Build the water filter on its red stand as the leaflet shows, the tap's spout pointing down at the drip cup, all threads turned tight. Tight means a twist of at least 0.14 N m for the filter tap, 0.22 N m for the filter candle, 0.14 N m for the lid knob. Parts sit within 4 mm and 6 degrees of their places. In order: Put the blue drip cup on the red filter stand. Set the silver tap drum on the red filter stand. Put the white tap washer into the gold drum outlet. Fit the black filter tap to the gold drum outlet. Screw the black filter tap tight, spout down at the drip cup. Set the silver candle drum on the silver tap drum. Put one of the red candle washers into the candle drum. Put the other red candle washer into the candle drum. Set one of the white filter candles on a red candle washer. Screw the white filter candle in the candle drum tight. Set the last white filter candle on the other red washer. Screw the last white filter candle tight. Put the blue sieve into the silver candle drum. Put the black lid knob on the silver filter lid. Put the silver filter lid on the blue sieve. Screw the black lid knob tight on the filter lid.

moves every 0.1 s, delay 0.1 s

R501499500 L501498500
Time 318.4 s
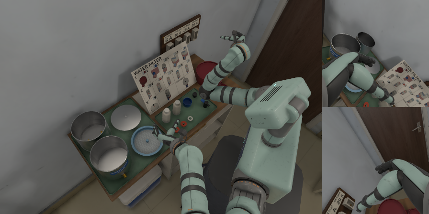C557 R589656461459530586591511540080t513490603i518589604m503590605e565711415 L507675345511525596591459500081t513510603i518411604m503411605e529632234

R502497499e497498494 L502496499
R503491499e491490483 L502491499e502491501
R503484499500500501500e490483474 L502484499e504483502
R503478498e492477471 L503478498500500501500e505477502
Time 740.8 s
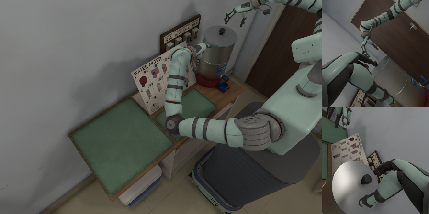C557 R604655485480598503403480513070t512498604i518580606m504581605e706628465 L555666435540582541441557442061t512510603i513411604m506464562e517685346

R551498488501499515500 L494493474
R547498489502499514500 L496496485
R543498490502500514500e538495451 L498498494
R537498492501500512500e529503460
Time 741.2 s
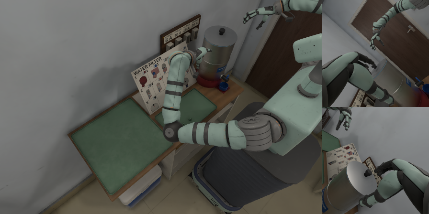C557 R625654481458591506410458512070t513498604i518580606m504581605e728625443 L554665428540582540441557443061t512510603i513411604m506464562e515684340

R530498494500500509500e521511471
R517499496500500505500
R505499498
hold
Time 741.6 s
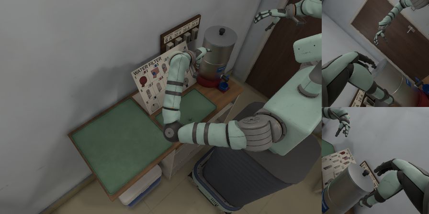C557 R633654480450587507414450512070t513498604i518580606m504581605e734628435 L554665428541582540441557443061t512510603i513411604m506464562e515684340

hold
hold
hold
hold
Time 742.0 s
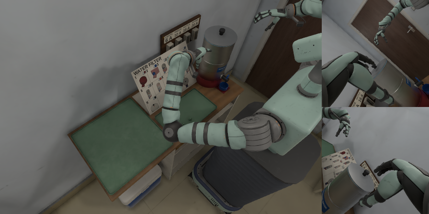C557 R633654480451587506414450512070t513498604i518580606m504581605e734628435 L554665428541582540441557443061t512510603i513411604m506464562e515684340

R501498498
hold
hold
hold
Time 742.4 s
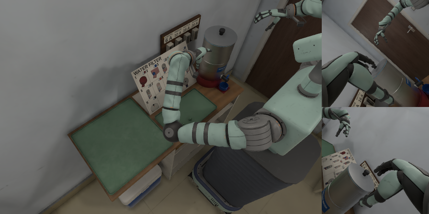C557 R633654479451587506414450512070t513498604i518580606m504581605e734628434 L554665428541582540441557443061t512510603i513411604m506464562e515684340

hold
hold
hold
hold
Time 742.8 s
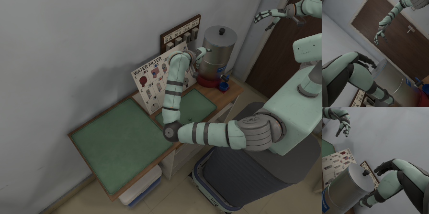C557 R633654479451587506414450512070t513498604i518580606m504581605e734628434 L554665428541582540441557443061t512510603i513411604m506464562e515684340

hold
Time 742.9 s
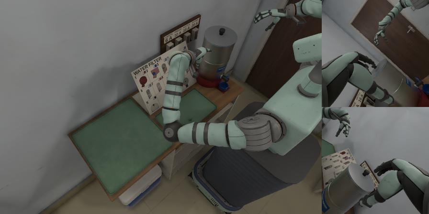C557 R633654479451587506414450512070t513498604i518580606m504581605e734628434 L554665428541582540441557443061t512510603i513411604m506464562e515684340

hold
hold
hold
hold
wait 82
done
